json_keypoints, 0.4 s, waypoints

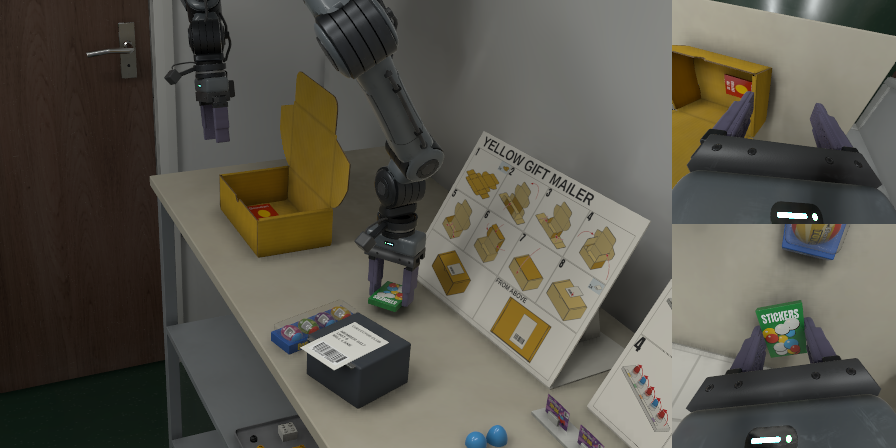R 294 -372 30, 0 0 -100, -59 80 0, 54. L 148 190 141, 0 -27 -96, 0 96 -27, 80. Base. Camera -409 -1643 863, 38 82 -44, 91 -40 4
{"right": {"points": [294.4, -371.7, 150.0, 315.9, -401.4, 30.0, 272.2, -342.2, 30.0]}, "left": {"points": [147.7, 222.3, 256.8, 147.5, 237.7, 127.7, 147.9, 141.5, 155.0]}, "base": [0.0, 0.0, 0.000]}

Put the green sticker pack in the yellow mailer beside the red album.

{"right": {"points": [294.4, -372.7, 189.9, 315.0, -401.0, 69.9, 273.4, -344.6, 69.9]}, "left": {"points": [147.9, 221.9, 256.9, 147.7, 237.3, 127.8, 148.1, 141.1, 155.1]}}
